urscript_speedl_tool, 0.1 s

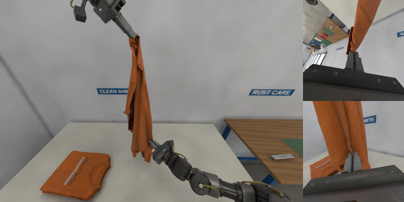R -1 518 420, -64 10 76, 76 -4 65, 4. L -71 -14 447, 59 72 36, -59 9 80, 3. Base. Head 2 30. Camera 854, 0 50 87, 100 0 0

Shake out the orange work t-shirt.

speedl(in_tool([0.000, 0.000, 0.000, 0.00, 0.00, 0.00]), a=5) # right
rq_move(215) # right
speedl(in_tool([0.000, 0.000, 0.000, 0.00, 0.00, 0.00]), a=5) # left
rq_move(248) # left
set_base([0.000, 0.000, 0.00])
set_head([0.00, 0.00])
